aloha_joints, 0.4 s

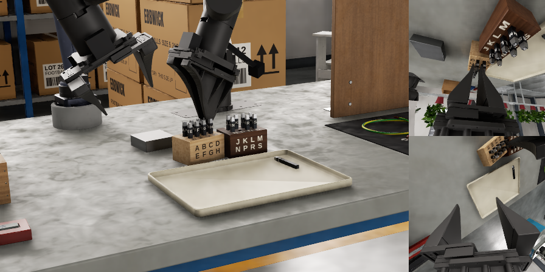R joints 20 24 76 64 67 38, 407 -74 137, 9 45 -89, 22 86 46, 75. L joints 30 8 109 45 69 -51, 351 98 68, 8 -46 -89, 99 11 3, 13. Camera 1297 -476 330, -83 50 -26, 52 85 -3
[0.523, 0.138, 1.901, 0.781, 1.206, -0.883, 0.17, 0.356, 0.426, 1.332, 1.122, 1.169, 0.656, 1.00]

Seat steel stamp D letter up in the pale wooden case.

[0.484, 0.079, 1.821, 0.933, 1.190, -0.927, 0.17, 0.356, 0.426, 1.332, 1.122, 1.169, 0.656, 1.00]
